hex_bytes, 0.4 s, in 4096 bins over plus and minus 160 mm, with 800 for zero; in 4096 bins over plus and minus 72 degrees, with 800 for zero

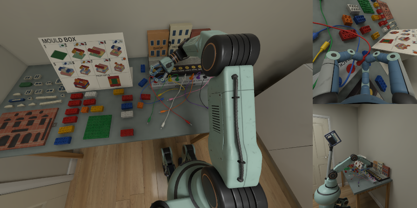R -27 469 455, -77 50 -40, -56 -23 79, 5, tips 0 -14 131, 6 6 130, -7 7 131. Base. Camera 552, 0 87 50, 100 0 0

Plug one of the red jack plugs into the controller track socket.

75F7D985D800800800FFF8007D983181B84C84D7E6833839800800800
